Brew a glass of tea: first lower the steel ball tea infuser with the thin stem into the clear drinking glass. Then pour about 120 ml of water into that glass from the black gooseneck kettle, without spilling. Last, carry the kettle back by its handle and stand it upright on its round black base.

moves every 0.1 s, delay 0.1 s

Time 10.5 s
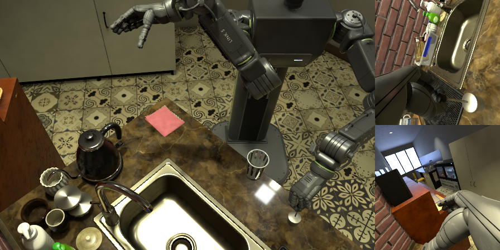C551 R459630424439548436427500569080t513490603i518589604m503590605r489590602l476588586e549668427 L578720354513592464592503539009t512473604i520449606m505453605r492465551l482466547e650690426

L490445524500505500500
L484458539500508500500
L479473551500510500500t501495499i500505499r500500499l500500499e509491501
L475487560500511500500t501494499e510497502
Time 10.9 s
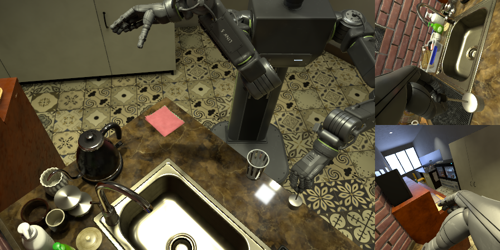C551 R459630424439548436428500569080t513490603i518589604m503590605r489590602l476588586e549668427 L574706362511592463594503534009t512473604i520449606m505453605r492465551l482466547e651684426

L473495564500512500500e508501502
L472499566501513500500r500500499l500500499e504501501
L473500566501513500500e499503500
L474500562501512500500
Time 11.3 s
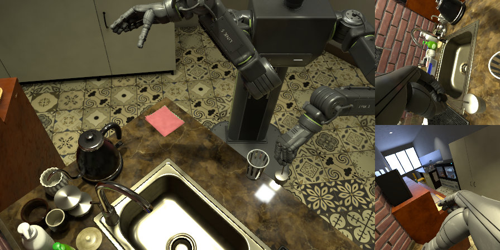C551 R459630424439548436428500569080t513490603i518589604m503590605r489590602l476588586e549668427 L566704382506592461598503522008t512472605i521449606m505453605r492465550l482466545e654684426

L476500557501511500500
L480500547501509500500
L485500536501507500500
L490500525501505500500
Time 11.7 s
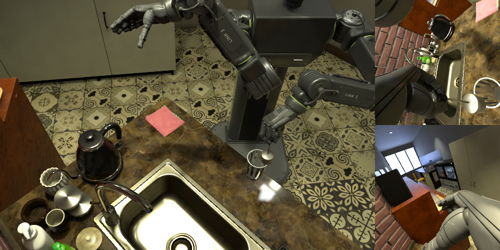C551 R459630424439548436428500569080t513490603i518589604m503590605r489590602l476588586e549668427 L559704399502592461599503510008t512472605i521449606m505453605r492465550l482466545e652684426

hold
hold
hold
hold
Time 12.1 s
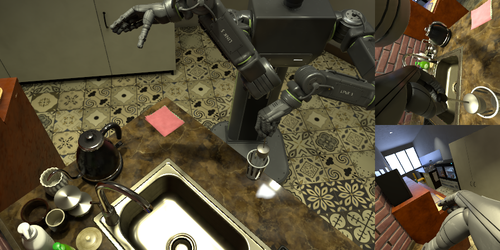C551 R459630424439548436427500569080t513490603i518589604m503590605r489590602l476588586e549668427 L557704404500592462600503507008t512472605i521449606m505453605r492465550l482466545e651684426

L498507502
L496515502t502495499i498506498
L495526502
L496534502
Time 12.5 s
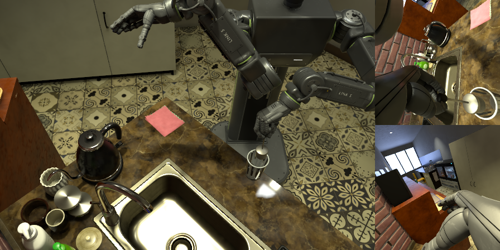C551 R459630424439548436427500569080t513490603i518589604m503590605r489590602l476588586e549668427 L556707404500592462600503507009t512472605i520449606m505453605r492465550l482466545e651686426

L497539502
L499542502
L500540501
L501537501
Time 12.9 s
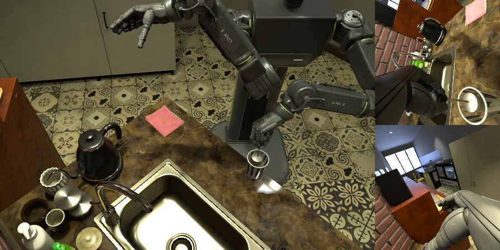C551 R459630424439548436427500569080t513490603i518589604m503590605r489590602l476588586e549668427 L555721404500592462600503507009t512473605i520449606m505453604r492465550l482466545e651694427

L501530501
L501524502
L500519502
L500516501
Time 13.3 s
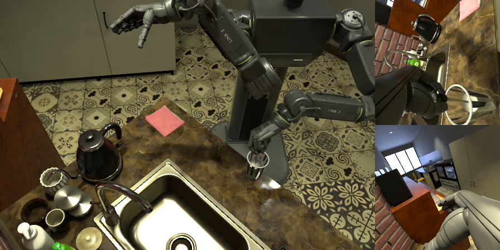C551 R459630424439548436427500569080t513490603i518589604m503590605r489590602l476588586e549668427 L555729404500592462600503507009t512473605i520449606m505453604r492465550l482466545e651699428

L500511501
hold
hold
hold
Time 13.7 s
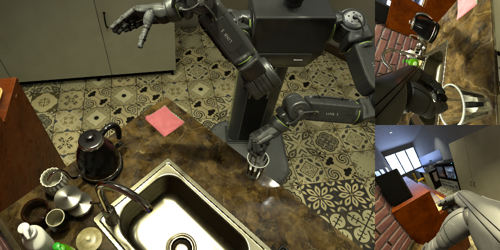C551 R459630424439548436427500569080t513490603i518589604m503590605r489590602l476588586e549668427 L555733404500592462600503507009t512473605i520449606m505453604r492465550l482466545e651701429

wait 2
Rt504502501i500502499
Rt528520501i501511495m500507499r500503499
Rt548546491i503519490m500518495r499510496l498503498
Rt545568474i504528480m500527490r497520490l495506496
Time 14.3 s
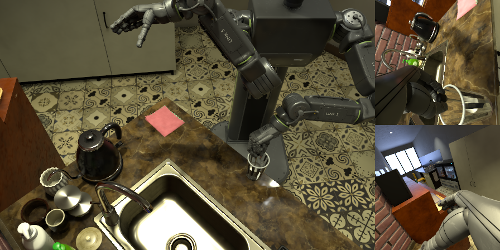C551 R459630424439548436427500569080t520494605i518591604m503591605r489590602l476588586e549668427 L555733404500592462600503507009t512473605i520449606m505453604r492465550l482466545e651701429

Rt514575461m500526487r497523486l492511491
Rt488557467i502512489m500521486r497518488l492513488
Ri501506494r498512489l495508492
Rt491510493i501502497m501504496l498505495
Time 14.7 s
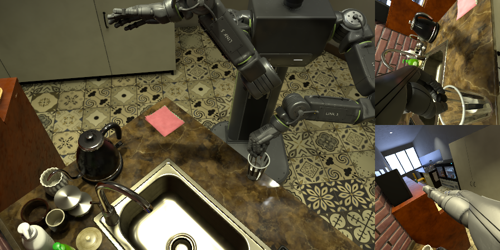C551 R459630424439548436427500569032t561574570i521616587m503623592r486615589l469597579e549668427 L555733404500592462600503507009t512473605i520449606m505453604r492465550l482466545e651701429

Rt496502500i499487507m501492506r500500499l499500499
Rt501498501i498466511m501472513r501484510l501492505
Rt503496503i498458504m500454508r503462512l504476510
Ri499467497m500457500r503455504l505464504
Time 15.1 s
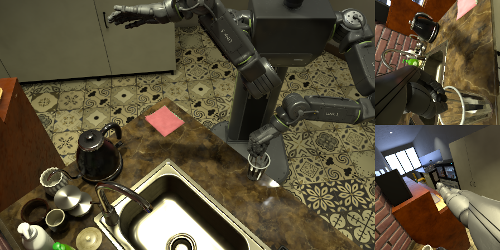C551 R459630424439548436427500569005t550584565i520594595m504608599r486610590l468596579e549668427 L555733404500592462600503507009t512473605i520449606m505453604r492465550l482466545e651701429

Rt503497502m500474495r502464495l504467496
Ri500493496
Rm500495497l501493496
Rr500498499l501498498
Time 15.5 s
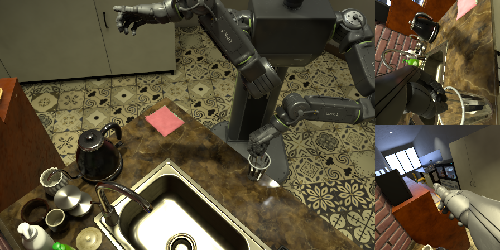C551 R459630424439548436427500569000t554580567i520569589m504573595r489567589l472559578e549668427 L555733404500592462600503507009t512473605i520449606m505453604r492465550l482466545e651701429

hold
R500500501 Lt502496499i500504499
R498504501498500503500 Lt501499500i500501500
R495508501496500507500e495523497 Lt500501500i500499500m500499500
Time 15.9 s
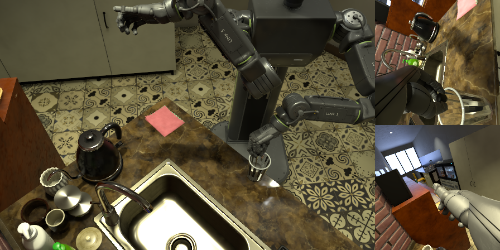C551 R459630424439547436427500569000t554580567i520568588m504571593r489566589l473558576e549669427 L555733404500592462600503507009t512473605i520449606m505453604r492465550l482466545e651701429

R491514502493500511500e489540496 Lt500502500i499499500m500498500e500500500
R487519502490500515500e482556496 Lt500502500i499498500m500497500
R484523502488500518500e474568500 Lt500502500i500497500m500497500
R483525502487500521500e466579507 Lt500505500i500495500m500493501r500500501l500500501
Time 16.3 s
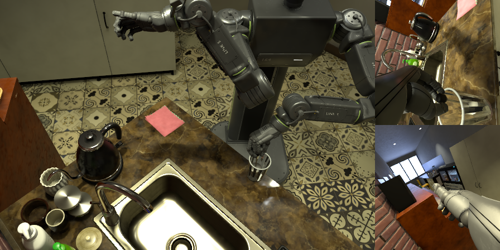C551 R455635424433532433428495569000t554580567i520568588m504571593r489566589l473558576e544684426 L555733404500592462600503507014t512475605i519447606m505450604r492465550l482466545e651701429

R483525502487500522500e461585515 Lt500508500i500491500m500489501r500501502l500501502
R484526502487500522500e457588526 L501498501r500501504l500501503
R484526502487500522500e455586536 L501490501t501504500m500494500l500501503
R484526502486500522500e454582547 L502479501r500500503l501501502
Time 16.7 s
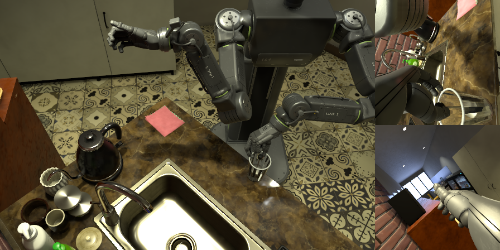C551 R449643424428505430430488571000t554580567i520568588m504571593r489566589l473558576e531711433 L555733404500592462600503507031t512482605i519438606m505440605r492467553l482467548e651701429

R483526501486500522500e455575555 L506467499500499503500i500500499l501500501
R482527501487499522500e459567562 L513462496500498506500m500499500l500500501
R481532502487498522500e464559569 L527475489502497511500
R481539504487496521500e470552574 L540493483503496517500l500500501
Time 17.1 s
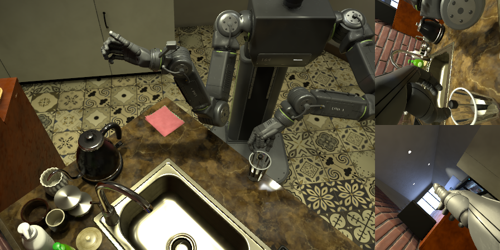C551 R444650424430481431434482573000t554580567i520568588m504571593r489566589l473558576e521729446 L557723403497592462599506508032t513483605i519438605m505439605r492466555l482467549e653697428

R482549508490492517500e475547582 L550510479504494521500
R483559513494488512500e481540588 L554518477504494523500
R485565519499485505500e486532592 L555522477504493523500
R487568523503483499500 L554523478504494523500
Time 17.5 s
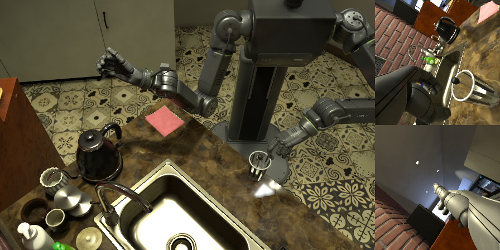C551 R437668427443462427430476567000t554580567i520568588m504571593r489566589l473558576e511748479 L573727395476591466594531516032t513483605i519438605m505438605r492466555l482468550e674705439

R489569524507481495500 L550522480503494521500e540511535
R491569525509480492500e498505592 L545520482503494518500
R492568525510480491500e495495593 L535516485502495514500
R493568525510480490500e495488588 L526512489502496511500
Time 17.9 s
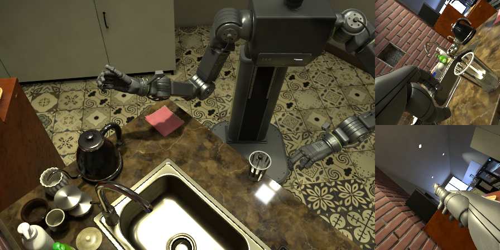C551 R435688433456470415417476551000t554580567i520568588m504571593r489566589l473558576e511751500 L586732389460586468585547522032t513483605i519438605m505438605r492466555l482468550e684707447

R492568524511481491500e495481579 L515507493
R492567521510482491500e498480565 L508503497
R493562513509484492500e499484543
R495556504507488494500e503493520
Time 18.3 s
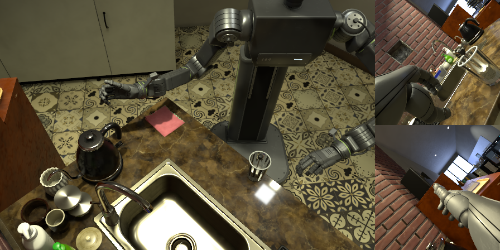C551 R433712440475484404406481528000t554580567i520568588m504571593r489566589l473558576e511746530 L591735387455583468581553525032t513483605i519438605m505438605r492466555l482468550e687709451

R496548492505492496500e507504496
R498542484503495498500
R498533481
R499524482501499499500
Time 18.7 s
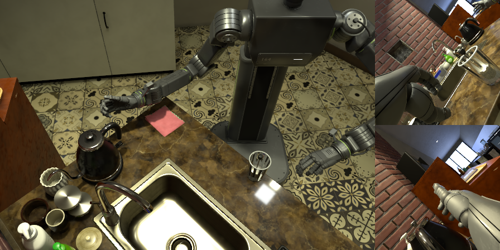C551 R432726437482489402403483520000t554580567i520568588m504571593r489566589l473558576e513747528 L591735387455583468581553525032t513483605i519438605m505438605r492466555l482468550e687709451

R500514488
hold
hold
hold
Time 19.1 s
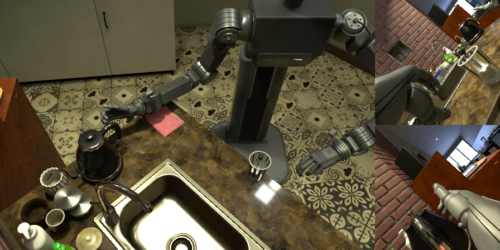C551 R432731433482489402403484520000t554580567i520568588m504571593r489566589l473558576e516750521 L591735387455583468581553525032t513483605i519438605m505438605r492466555l482468550e687709451

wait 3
R500499502
hold
R500498502
hold
hold
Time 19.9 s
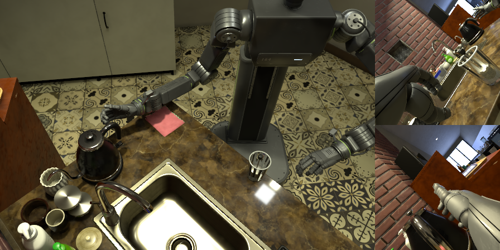C551 R432731433482490402403484520000t554580567i520568588m504571593r489566589l473558576e515750522 L591735387455583468581553525032t513483605i519438605m505438605r492466555l482468550e687709451

hold
R502501493
R504503485
R506504477
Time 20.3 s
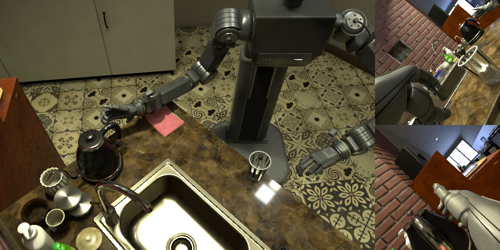C551 R432731432482489402403484520000t554580567i520568588m504571593r489566589l473558576e515750520 L591735387455583468581553525032t513483605i519438605m505438605r492466555l482468550e687709451

R507504475
R508502476
R508501480
R509500483
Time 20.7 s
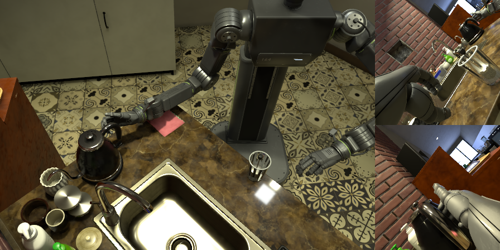C551 R434732424482489402403484520000t554580567i520568588m504571593r489566589l473558576e516752515 L591735387455584468581553525032t513483605i519438605m505438605r492466555l482468550e687709451

R509500486
R507499491
hold
hold
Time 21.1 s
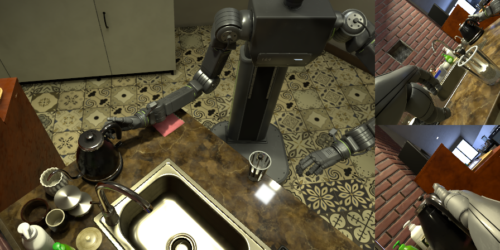C551 R436732420482490402403484520000t554580567i520568588m504571593r489566589l473558576e517752511 L591735387455583468581553525032t513483605i519438605m505438605r492466555l482468550e687709451

hold
hold
Ri499489494m500488494r501488494l501491495
hold
Ri499490494m500489493r501489493l501491494
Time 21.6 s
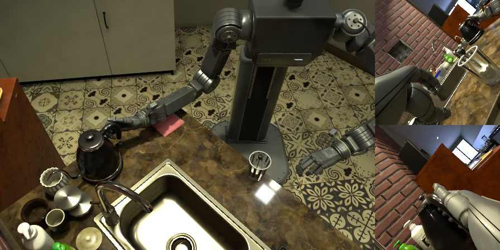C551 R436732420482490402403484520000t554580567i519560584m504562589r490557584l474551573e517753511 L591735387455583468581553525032t513483605i519438605m505438605r492466555l482468550e687709451

Ri500491493m500491492r500491492l501493493
Ri500492492m500491491r500492491l501494493
Ri500501500m500492491r500493491l500501501
Rm500494491r500495491
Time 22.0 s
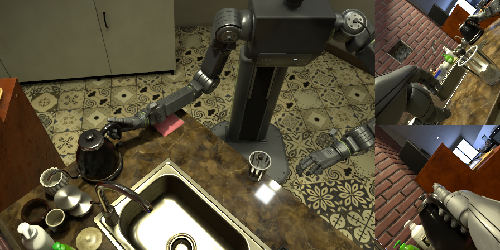C551 R436732419482489402403484519000t554580567i519551577m504552580r490548575l475545567e517753510 L591735387455584468581553525032t513483605i519438605m505438605r492466555l482468550e687709451

R501499502500500500500i500504504m500495490r500495491
Rm500494490r500496493
R500500501i500499499m500496494r500500499l500499499
Ri500497498m500500499r500500499
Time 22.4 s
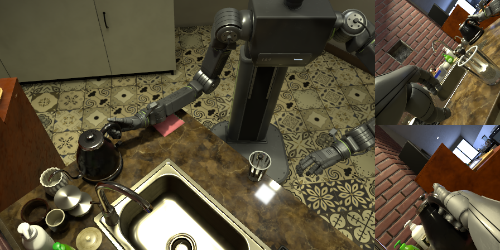C551 R436732419482489402403484519000t554580567i519556581m504545569r490542566l475548570e517753510 L591735387455583468581553525032t513483605i519438605m505438605r492466555l482468550e687709451

Ri500496497m500499498r500499498l500498498
Ri500496496m500499497r500499497l500498498
Ri500495495m500499495r500499496l500497497
Ri500495494m500499495r500499496l500497497
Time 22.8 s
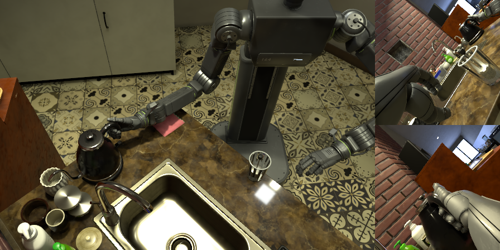C551 R436732419482489402403484519000t554580567i519552577m504543568r490542566l475546568e517753510 L591735387455583468581553525032t513483605i519438605m505438605r492466555l482468550e687709451

Ri500495494m500499495r500499496l500498497
R501500502500501500500m500499495r500499496
Ri500497495m500499495r500499496l501498498
R501499501i499497495m500499495r500499496l500499498
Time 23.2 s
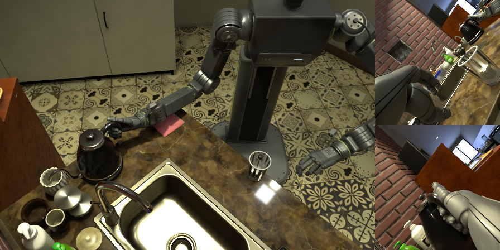C551 R436732419482489402403484520000t557579566i519549573m504541565r490540563l475543565e518753510 L591735387455584468581553525032t513483605i519438605m505438605r492466555l482468550e687709451

R501499501501501501500m500499495r500499496l500499498
R501498501501502502500i499497495m500499494r500499496l500499498
R501498501501502502500r500499496l500499498
R500499501500503502500i500497495m500499494r500499495l500499498
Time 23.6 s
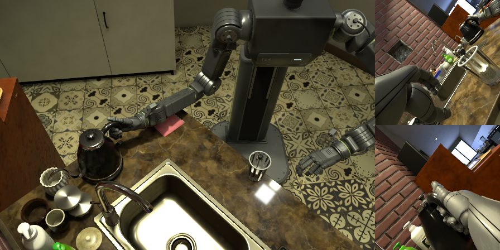C551 R436732419480488403404484522000t558579566i519547570m504538561r490537561l475542563e519753507 L591735387455584468581553525032t513483605i519438605m505438605r492466555l482468550e687709451

R499499501500504502500i500498495l500499498
R499499500500504502500i500498495m500500494r500499495l500499498
R499499500500504502500i500498495l500499498
R499499500500504501500m500500494r500500495l500499498
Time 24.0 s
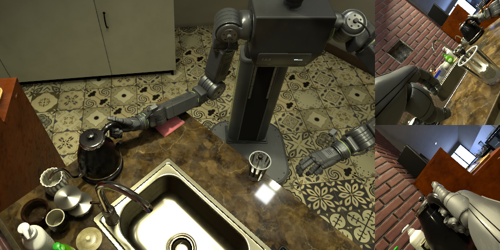C551 R435732419477487404405483525000t558579566i519545568m504536559r490535558l475540561e523754503 L591735387455584468581553525032t513483605i519438605m505438605r492466555l482468550e687709451

R499499500500504501500i500498495r500500495l500499498
R499499500500504501500m500500494l500499498
R498499499500504502500i500498495r500500495l500499498
R498499499500504502500m500501494l500499498
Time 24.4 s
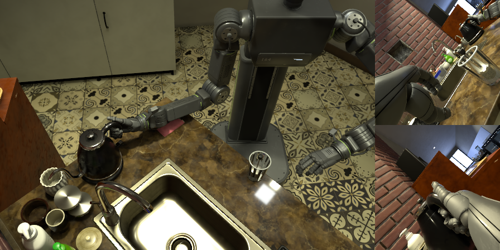C551 R434732419472485405407482531000t558579566i519543567m504535556r490534556l476539559e528754495 L591735387455584468581553525032t513483605i519438605m505438605r492466555l482468550e687709451

R498499499500504502500i500498495m500501494r500500495l500499498
R499499499500503502500l500499498
R499498499500503502500m500501494l500499498e507498485
R499498499500503501500i500499495r500500495e505498488
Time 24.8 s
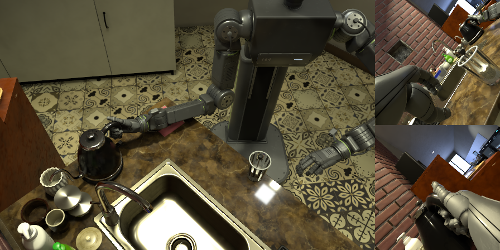C551 R433731419468484407408481535000t558579566i519542566m505533555r491532555l476537557e532753488 L591735387455583468581553525032t513483605i519438605m505438605r492466555l482468550e687709451

R499498500500502501500i500499495m500501494l500499498e503498492
Ri500499495e502499494
R500499500500501501500i500499495m500501494r499501495l500500498e500499497
Ri500499495l500500498e500500499
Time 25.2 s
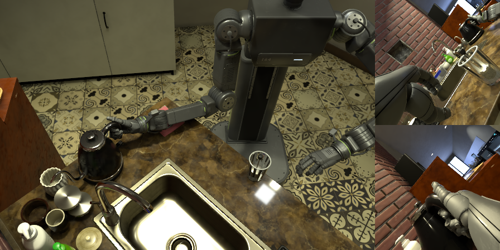C551 R433731418466483407409480537000t558579566i519541565m505532553r491531553l476536557e533753486 L591735387455584468581553525032t513483605i519438605m505438605r492466555l482468550e687709451

Ri500499495m500502494
Ri500499495r500501495l500500498
Rm500502494
Ri500499495l500500498
